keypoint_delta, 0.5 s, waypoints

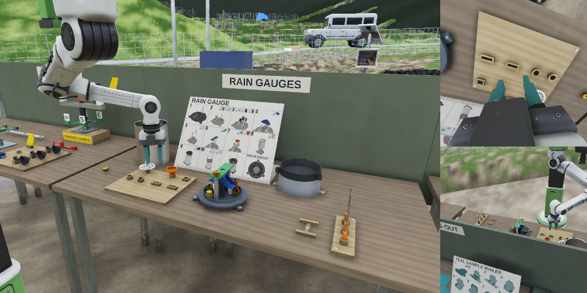R -269 440 1103, 0 100 -1, -100 0 -5, 40. Base. Camera 548, 0 33 95, 100 0 0

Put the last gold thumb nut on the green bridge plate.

R405519557483501540519501460 B500500500
